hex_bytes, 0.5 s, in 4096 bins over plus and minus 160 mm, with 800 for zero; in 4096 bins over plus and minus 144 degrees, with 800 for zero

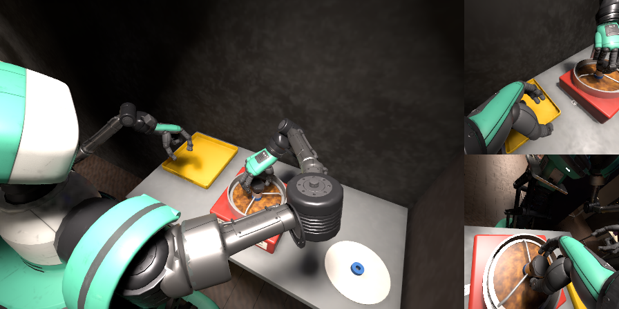R 71 644 522, 1 100 0, -95 1 -33, 55, tips 15 12 124, 23 82 126, 6 82 125, -10 41 63, -22 39 58. L -199 599 647, 29 91 -29, -70 -1 -72, 52, tips 15 -13 124, 24 -80 125, 6 -80 125, -10 -40 66, -22 -39 60. Base. Camera 804, -2 69 72, 100 2 0

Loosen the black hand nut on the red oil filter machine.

7FB8217FB7FE7FFB3C6EC8008008008008008008008008008017F781F80280580E800800800800800800753800800800800800800800800800800800800800800800800800800
